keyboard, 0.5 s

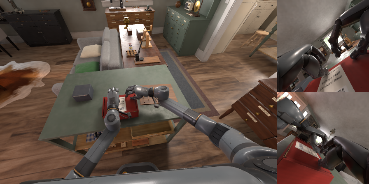R -58 543 415, -70 71 11, -70 -71 10, 22, tips 17 31 123, 25 68 124, 6 69 124, -15 69 121. L -148 538 428, -12 67 74, 11 74 -66, 25, tips 17 -27 123, 25 -68 124, 6 -68 125, -15 -69 121. Base. Head -4 50. Camera 650, 0 77 64, 100 0 0

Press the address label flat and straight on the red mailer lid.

R> z26 thumb 0 -5 -1 L> d3 f3 s16 z5 thumb 0 3 0
